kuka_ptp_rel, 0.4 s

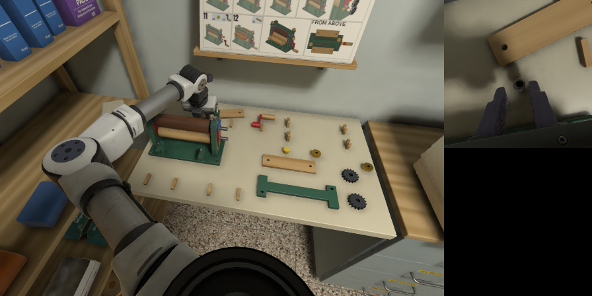R joints -65 87 93 88 102 69 -26, 845 196 49, 34 0 -94, 0 -100 -1, 29. Torso joints 678. Base. Head 10 50. Camera 246 14 605, 64 12 -76, 18 -98 0

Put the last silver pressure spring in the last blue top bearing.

PTP_REL {A1 0.54, A2 -0.62, A3 0.55, A4 -0.72, A5 0.57, A6 -0.60, A7 0.03}
